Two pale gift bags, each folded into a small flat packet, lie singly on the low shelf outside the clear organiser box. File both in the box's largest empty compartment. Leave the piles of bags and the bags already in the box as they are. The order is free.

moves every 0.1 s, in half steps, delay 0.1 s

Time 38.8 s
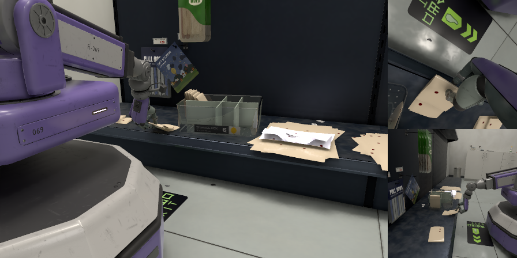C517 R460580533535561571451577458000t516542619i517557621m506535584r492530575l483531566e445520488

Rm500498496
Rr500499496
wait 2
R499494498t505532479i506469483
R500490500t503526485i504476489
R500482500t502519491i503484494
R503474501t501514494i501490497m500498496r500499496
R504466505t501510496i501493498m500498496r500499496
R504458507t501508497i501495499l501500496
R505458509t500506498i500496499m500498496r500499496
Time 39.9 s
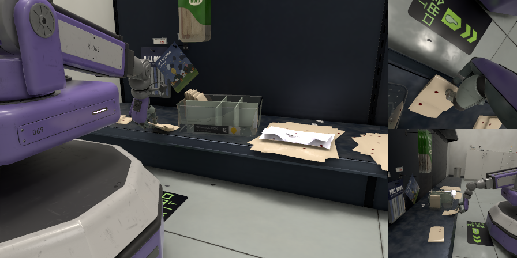C517 R460579533535562570451576457000t516543619i516560622m506535583r492530574l483531565e445520488

Rt500504499i501496499r500499496l501500496
Rt500502500m500498496r500499496
Ri500495499r500499496
Rt498494503i499505500m500501504r500501505l499501507
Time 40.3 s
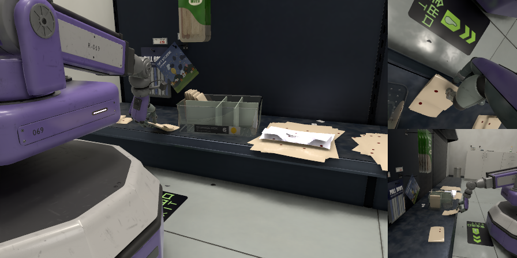C517 R460578533535563570451576457000t517544619i516563622m506535583r492530573l483531564e445518489

Rt498497503
hold
Rt499501501i499505500
Rt500504500i500506501
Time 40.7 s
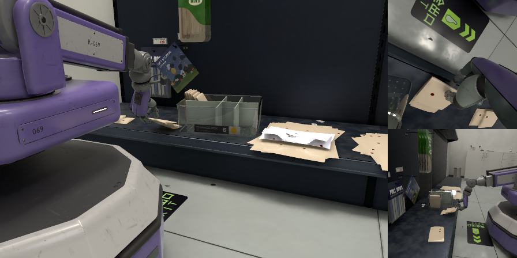C517 R461573534535561571451577458000t515540622i515567622m506536586r492531578l482532570e446515489

hold
Rt499504500i500503500m500500501
R500498500t499505500
Rt499503498i500493499l501500500
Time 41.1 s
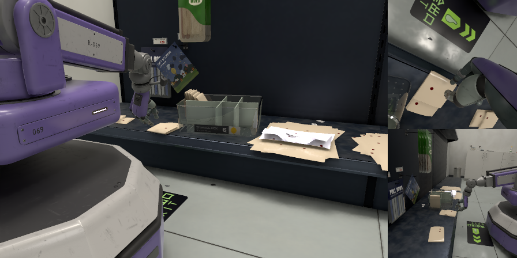C517 R460574534535561571451577458000t516541623i515573623m506537586r492531578l481532571e446516489

Rt500505497i501491499m500498497r500499496l501500497
Rm500498496l501499496
Ri500497500m500498496r500499496l501499496
Rm500498496r500499496l501499497
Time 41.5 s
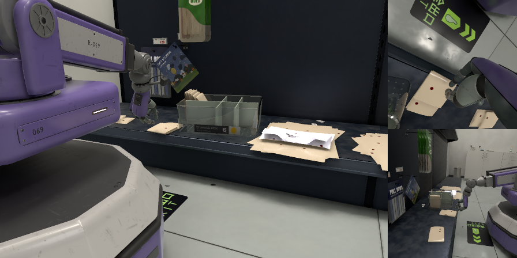C517 R460574534535561571451577458000t516543621i516564622m506536584r492530574l482531567e446516489

Rt499502499m500498496r500499496l501500498
Rt498497501i499505501m500500503r499501505l500501505
Rt499500501i500501500
Ri500498500
Rt499503500l500501502
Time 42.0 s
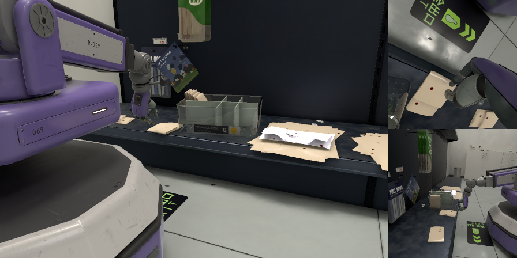C517 R460574534535561571451577458000t516541622i515567623m506536585r491531577l482531569e446516489

hold
Ri500497499r500500499
Ri501495499
Ri500499500
Ri500503501
Ri500503501
